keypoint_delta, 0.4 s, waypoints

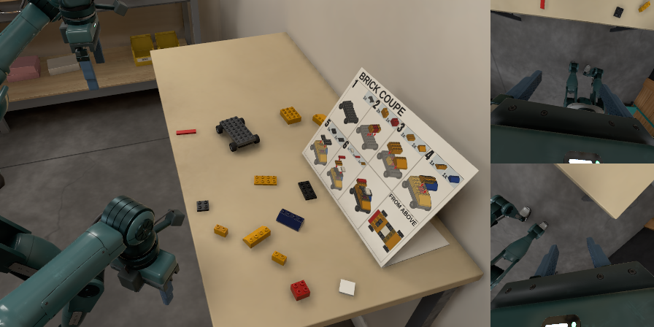R -178 673 371, 1 100 0, 91 0 -42, 54. L -347 465 808, 0 100 0, 15 0 -99, 110. Base. Camera 1661, -1 69 73, 100 1 0

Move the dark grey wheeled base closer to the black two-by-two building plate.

R527549458525500530472500468
